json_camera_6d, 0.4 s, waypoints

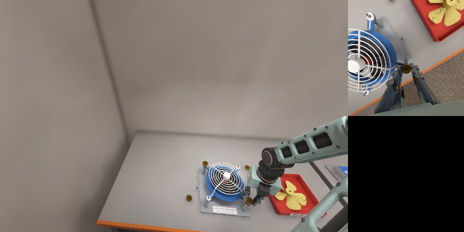R 332 362 622, 0 81 58, 92 23 -33, 27. Base. Camera 1575, 0 -81 -59
{"arm": {"position": [0.332, 0.362, 0.622], "rotation": [0.403, -0.532, 0.745, 0.915, 0.233, -0.329], "gripper": 0.027}, "base": [0.000, 0.000, 0.000]}

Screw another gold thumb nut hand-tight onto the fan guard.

{"arm": {"position": [0.332, 0.362, 0.621], "rotation": [0.592, -0.468, 0.656, 0.806, 0.343, -0.482], "gripper": 0.019}, "base": [0.000, 0.000, 0.000]}
